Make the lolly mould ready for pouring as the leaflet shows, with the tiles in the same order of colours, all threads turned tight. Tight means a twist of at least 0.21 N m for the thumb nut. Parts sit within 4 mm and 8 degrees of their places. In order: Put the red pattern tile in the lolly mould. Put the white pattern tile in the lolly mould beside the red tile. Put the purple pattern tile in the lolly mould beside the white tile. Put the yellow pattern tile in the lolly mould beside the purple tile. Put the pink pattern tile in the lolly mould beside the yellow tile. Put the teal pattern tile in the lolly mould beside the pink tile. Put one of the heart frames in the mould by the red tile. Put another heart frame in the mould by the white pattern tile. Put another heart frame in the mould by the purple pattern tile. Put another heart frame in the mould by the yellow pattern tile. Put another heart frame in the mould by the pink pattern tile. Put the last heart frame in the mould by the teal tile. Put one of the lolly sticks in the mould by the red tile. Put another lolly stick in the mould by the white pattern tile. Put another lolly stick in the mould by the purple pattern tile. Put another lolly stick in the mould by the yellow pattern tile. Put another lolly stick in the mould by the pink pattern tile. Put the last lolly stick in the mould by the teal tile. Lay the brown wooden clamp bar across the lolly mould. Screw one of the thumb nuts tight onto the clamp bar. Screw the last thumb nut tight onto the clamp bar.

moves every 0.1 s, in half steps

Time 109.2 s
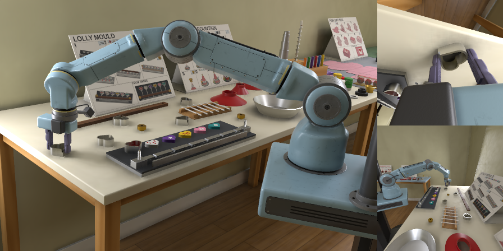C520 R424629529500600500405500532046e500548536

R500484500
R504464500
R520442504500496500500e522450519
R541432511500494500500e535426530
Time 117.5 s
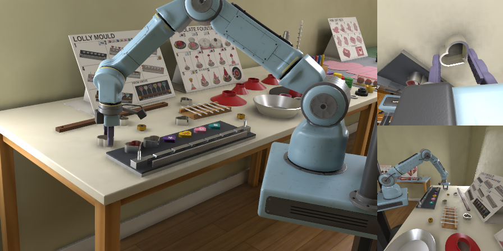C520 R452628547500600500463500593046e514523548

R510444503500530500500
R523440507500558500500
R541448511500578500500
R557462515500590498500
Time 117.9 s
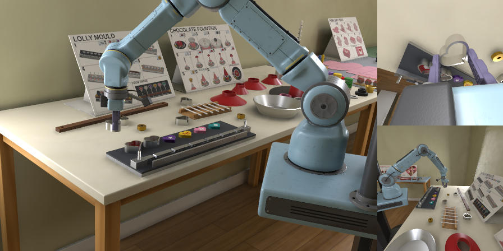C520 R455617548499600500493500600046e520513545

R564476520500594498500
R566488520500596500500
R566496520500598500500
R566500520500596498500
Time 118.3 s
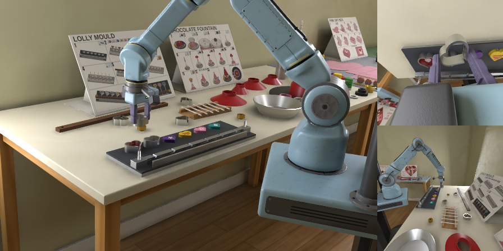C520 R469612553499600500561500579046e527503539

R566506520500594498500
R566514520500590500500
R560524517500580500500
R547530514500562500500
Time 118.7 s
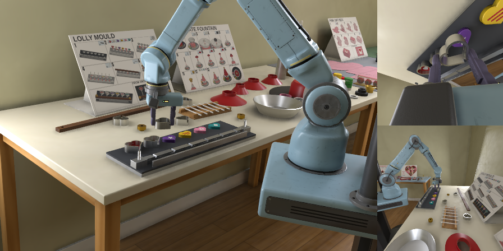C520 R485615558500600501599500514046e530499536

R529532509500540500500
R514526504500518500500
hold
R500502500
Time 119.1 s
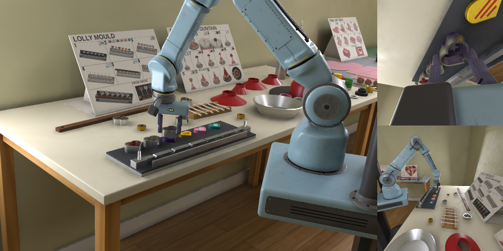C520 R489621559500600501600500495046e528501536

hold
hold
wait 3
R500504500
R498508500500502498500
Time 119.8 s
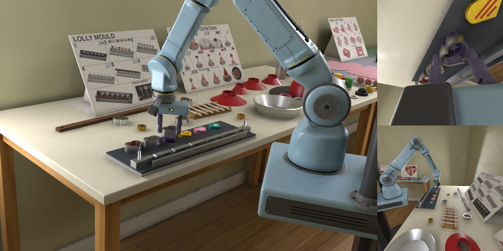C520 R489621559500600501600500496046e528501536

R498510500
R500508498
R502506500
R500508500
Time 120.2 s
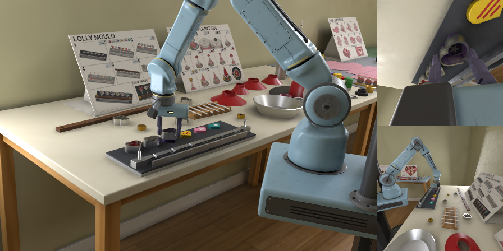C520 R489623559500600501600500495046e527503536

R500508500
R500508500
R500508500
R500508500
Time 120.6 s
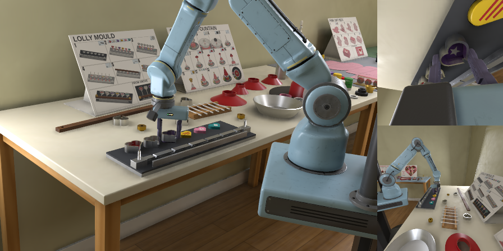C520 R489624559500600501600500495046e526504537

R500506500
hold
hold
R500502500500500500510
R500502500500500500508
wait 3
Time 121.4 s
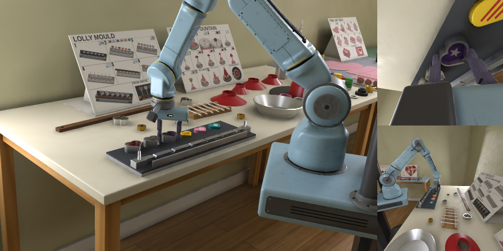C520 R489625559500600501600500495046e526504537

hold
hold
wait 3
R498494500
R494488501
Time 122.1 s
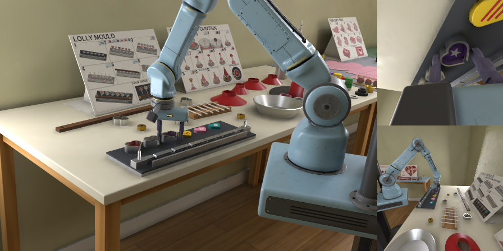C520 R489625559500600501600500495054e526504537

R496472502
R499462506e526476501
R506462535e528482521
R510474572500500500504e521494541
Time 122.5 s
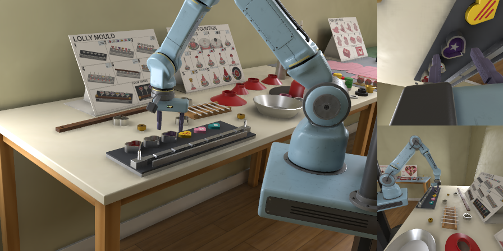C520 R488619560500600501600500495054e530500538

R513486598500498500500e516504556
R515494613500496500500e512514566
R515498616
R517500617500496500500
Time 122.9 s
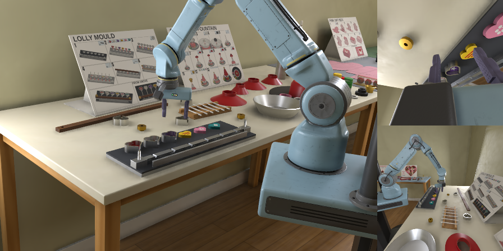C520 R491616586500600501600500496058e533503552

R517500615
R515500615500496500500
R515500615500496500500
R515502615500496502500
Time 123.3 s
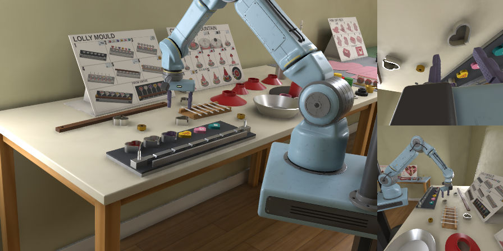C520 R494616608501600500600499500058e535510567

R515500615500496502500
R517500615500496500500
R517500617
R515502615500498500500
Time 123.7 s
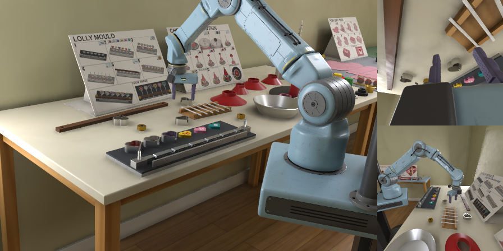C520 R498616637501600500600499503058e538520581

R515506615500496500500
R515510611
R513518596502498502500
R509522578502498502500
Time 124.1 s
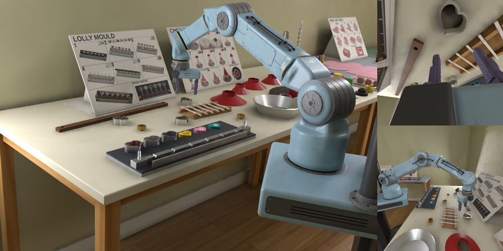C520 R500617658501600499600499505058e540539595

R504526549
R501524522
R499512508
R500504502
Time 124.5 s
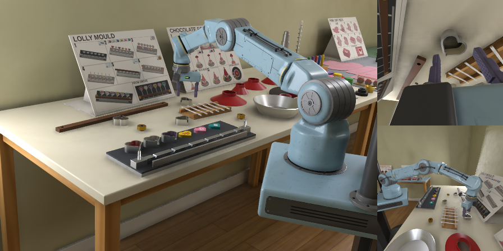C520 R501622667500600500600500505058e541549599

hold
hold
R500500500
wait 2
R502514500
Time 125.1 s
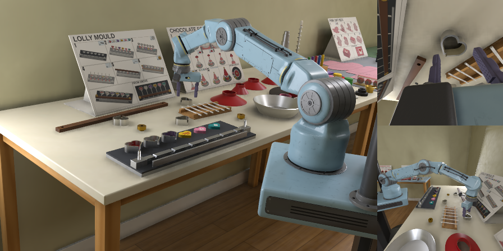C520 R501623667500600500600500505058e541549599

R504528500500498500500
R504530498
R502520500
R504514500
